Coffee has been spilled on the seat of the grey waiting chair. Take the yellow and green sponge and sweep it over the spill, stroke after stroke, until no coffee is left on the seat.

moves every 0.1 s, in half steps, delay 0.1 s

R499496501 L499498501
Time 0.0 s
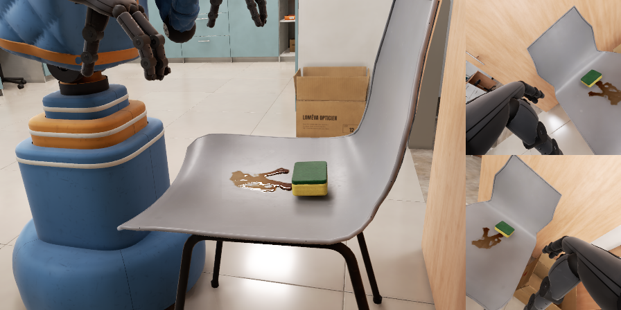C522 R461522399500600500596500471096t517487622i529606624m506607625r482607621e359478406 L503515504500600500404500529096t517513622i529394623m506393625r482393621e463520565

R507502507t500504501i500496501m500495500r500495500
R522510514
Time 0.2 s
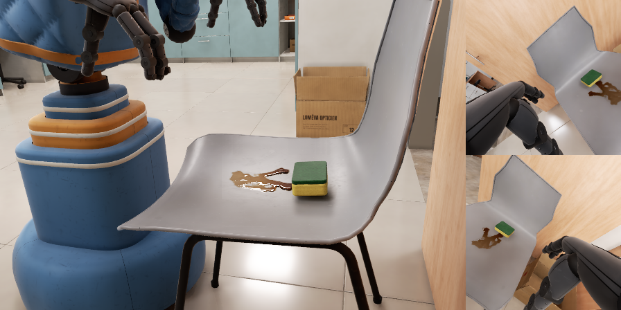C522 R461522399500600500596500471096t517487622i529606624m506607625r482607621e359478406 L503515504500600500404500529096t517513622i529394623m506393625r482393621e463520565

R544520523499498499500i500496501m500495500r500495500
R563530532500498497500t500502501
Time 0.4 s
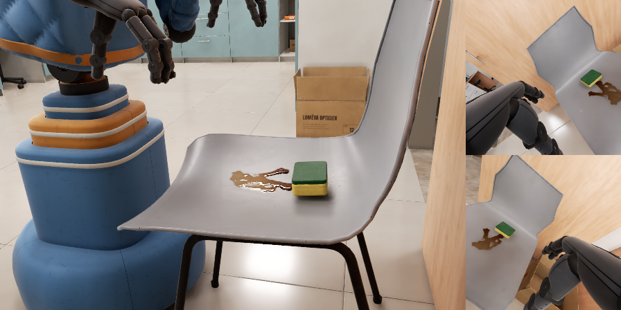C522 R464524401500600500596500471095t517491623i529602625m506603625r482602621e362479405 L503515504500600500404500529096t517513622i529394623m506393625r482393621e463520565

R573536538500498497500
R577540539498498496500i500499500e583544485
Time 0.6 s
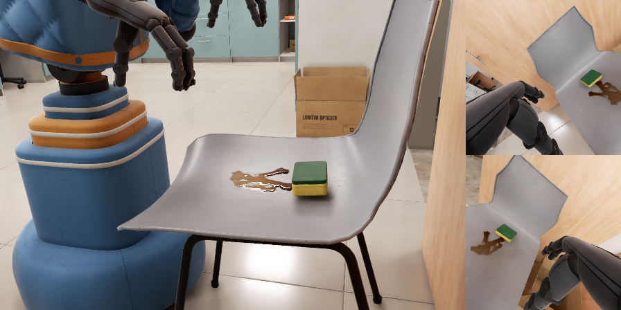C522 R472528405500600500596500472093t517492623i529601625m506601625r483601621e369479400 L503515504500600500404500529096t517513622i529394623m506393625r482393621e463520565

R580542539e583570509
R582542543501498496500e581580526
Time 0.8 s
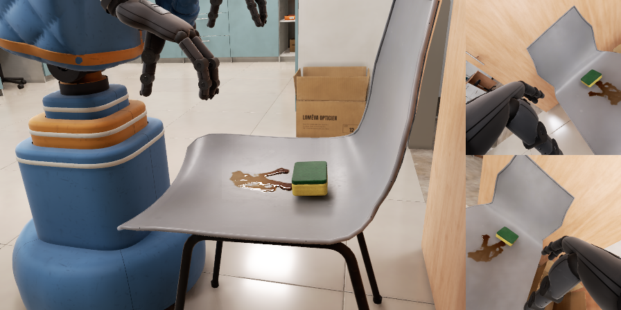C522 R481533409501600500596499473092t517492623i528600625m506601625r483601621e378483398 L503515504500600500404500529096t517513622i529394623m506393625r482393621e463520565

R582540543501496496500
R583542545
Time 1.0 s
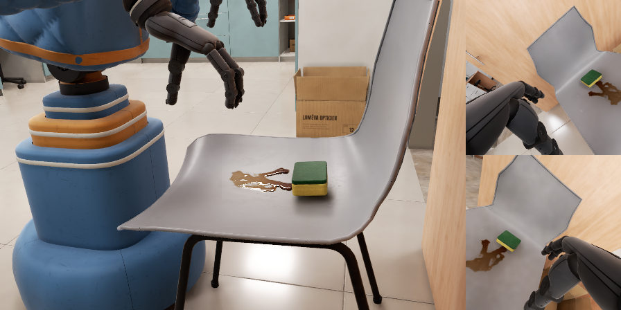C522 R490538413502600500596498474092t517492624i528600625m506601625r483601621e387492401 L503515504500600500404500529096t517513622i529394623m506393625r482393621e463520565

R583542545498498496500
R582540546500498494500
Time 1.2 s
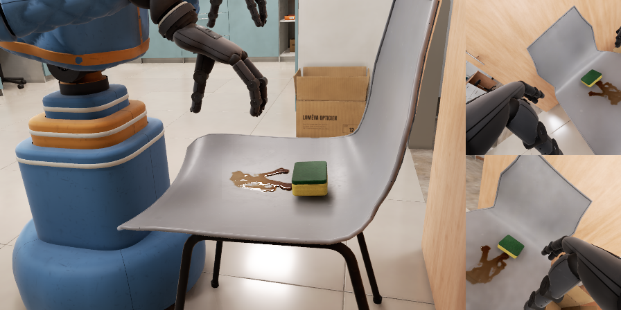C522 R499543418503600500597497475092t517492624i528600625m506601625r483601621e396499405 L503515504500600500404500529096t517513622i529394623m506393625r482393621e463520565

R581540545500496494500
R582542543
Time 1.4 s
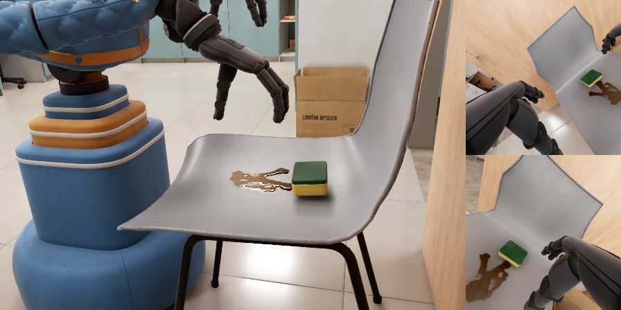C522 R508548422504600500597496476092t517493624i528600625m506601625r483601621e404505410 L503515504500600500404500529096t517513622i529394623m506393625r482393621e463520565

R582544543500498497500
R579546544500496494500
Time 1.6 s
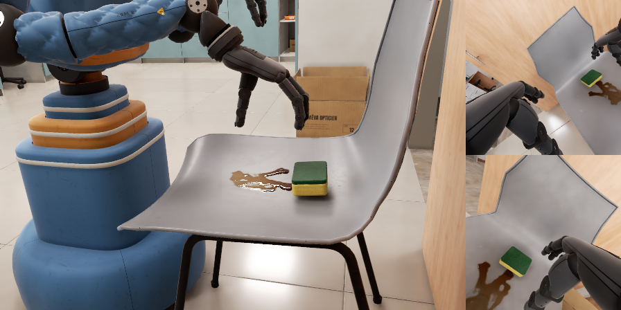C522 R517553426505600500597495477092t517493624i528600625m506601625r483601621e412509415 L503515504500600500404500529096t517513622i529394623m506393625r482393621e463520565

R569550537
R557554532
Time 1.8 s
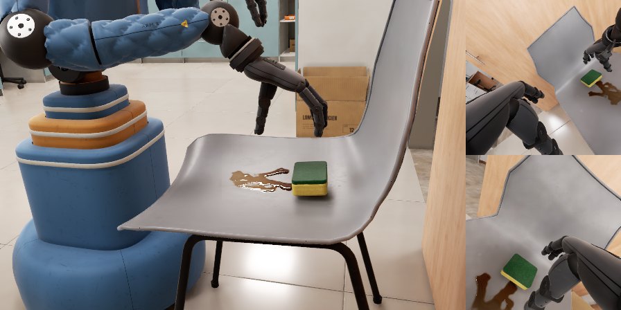C522 R526558431506600499597494478092t517493624i528600625m506601625r483601621e420511421 L503515504500600500404500529096t517513622i529394623m506393625r482393621e463520565

R543550524
R525542517
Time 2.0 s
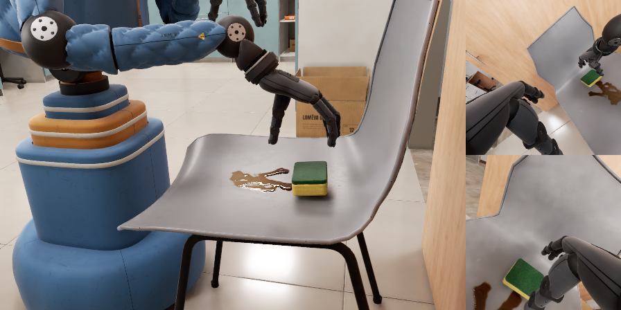C522 R532565434507600499597493478092t517493624i528600625m506601625r483601621e426513426 L503515504500600500404500529096t517513622i529394623m506393625r482393621e463520565

R512526511
hold
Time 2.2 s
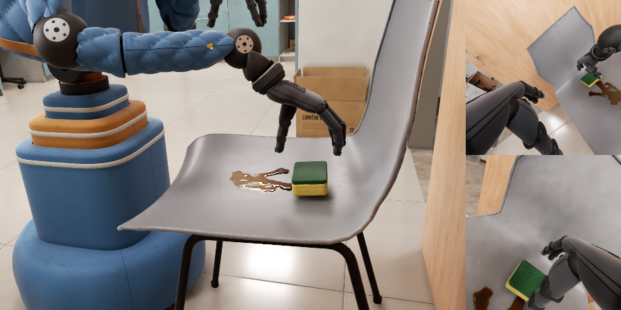C522 R534569435507600499597493478092t517493624i528600625m506601625r483601621e430513429 L503515504500600500404500529096t517513622i529394623m506393625r482393621e463520565

hold
hold
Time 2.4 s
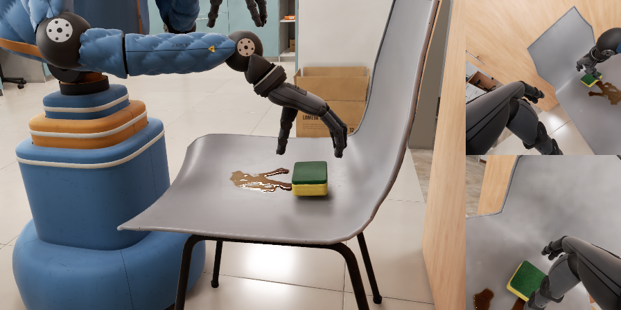C522 R535570435507600499597493478092t517493624i528600625m506601625r483601621e430514430 L503515504500600500404500529096t517513622i529394623m506393625r482393621e463520565

hold
hold
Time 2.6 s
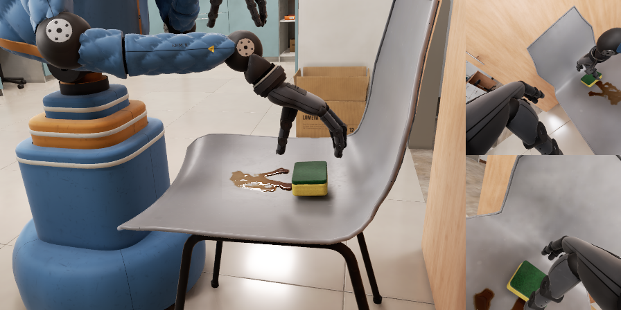C522 R535570435507600499597493478092t517493624i528600625m506601625r483601621e430514430 L503515504500600500404500529096t517513622i529394623m506393625r482393621e463520565

R497494500
hold
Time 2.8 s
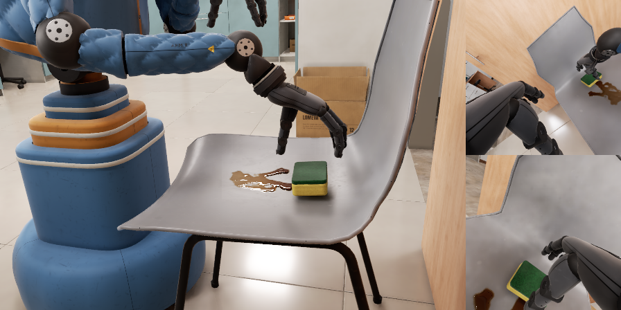C522 R535570435507600499597493478092t517493624i528600625m506601625r483601621e430514430 L503515504500600500404500529096t517513622i529394623m506393625r482393621e463520565

hold
R500500500t500501500
